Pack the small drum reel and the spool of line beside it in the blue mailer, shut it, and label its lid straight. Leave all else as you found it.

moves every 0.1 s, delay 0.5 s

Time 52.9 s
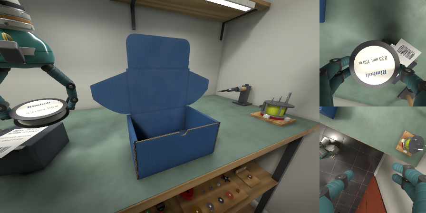C520 R600487311505599513564487576073t500454646i512544646m488544646e633445239 L439522301491599511422500437082t500553645i512453647m488455647e375461264 E500520

L551502504500506500500
L550504511500506499500
L549505517500506499500
L547505521500506500500
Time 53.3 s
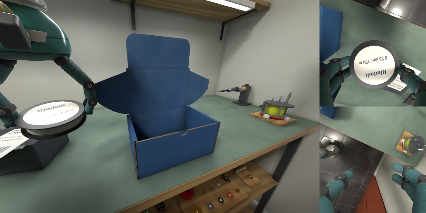C520 R600487311505599513564487576073t500454646i512544646m488544646e633444240 L460521294492599511417499444082t500553645i512453647m488455647e388462278 E500520

L546506524500506500500
L545506525501507499500
L543506526501507499500
L537505524501506499500
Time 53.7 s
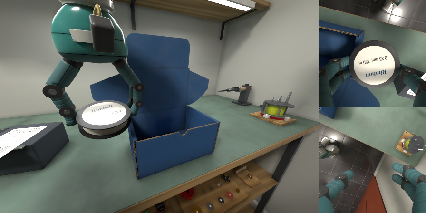C520 R600487311505599513564487576073t500454646i512544646m488544646e633444240 L482523300493599511413499451082t500553645i512453647m488455647e409466291 E500520

L529504519501504499500
L516503512501502500500e517498501
L505501504500501500500
hold
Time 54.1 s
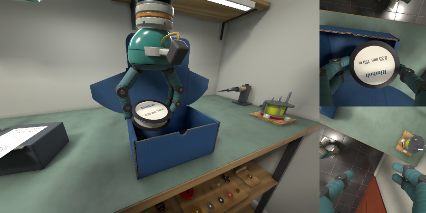C520 R600487311505599513564487576073t500454646i512544646m488544646e633444240 L502525311494599512408499460082t500553645i512453647m488455647e429468297 E500520

hold
L499512501498500499500
L498525502496500498500
L497533502494500497500
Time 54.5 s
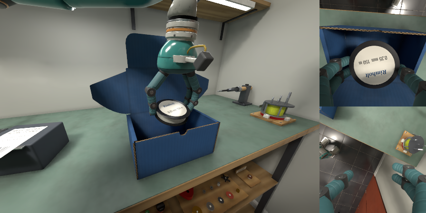C520 R600487311505599513564487576073t500454646i512544646m488544646e633444239 L508526315494599512407499463082t500553645i512453647m488455647e437469298 E500520

L496536503493500496500
L496536502494500497500
L497532502496500498500
L499524501497500499500
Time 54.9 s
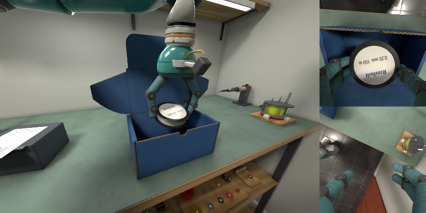C520 R600487311505599513564487576073t500454646i512544646m488544646e633445239 L507534315497600508407500463082t500553645i512453647m488455647e436472298 E500520

L500518500
L500514500
L500512500
L500507500
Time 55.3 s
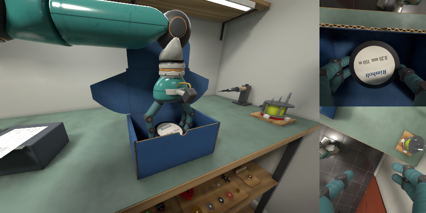C520 R600487311505599513564487576073t500454646i512544646m488544646e633444239 L506549316501600499407500463082t500553645i512453647m488455647e434483297 E500520

Le500498501
hold
hold
L500502500t500487500i500510500m500509500
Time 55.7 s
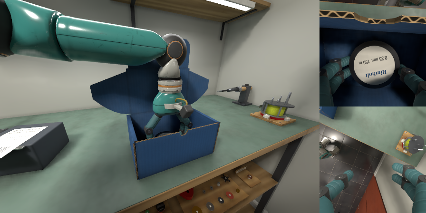C520 R600487311505599513564487576073t500454646i512544646m488544646e633444239 L506554316501600499407500463082t500553645i512453646m488455647e435487296 E500520

Lt500496500i500503500m500503500
L500502500t500501500i500499500m500499500
Lt500502500i500498500m500498500
Lt500503500i500497500m500497500
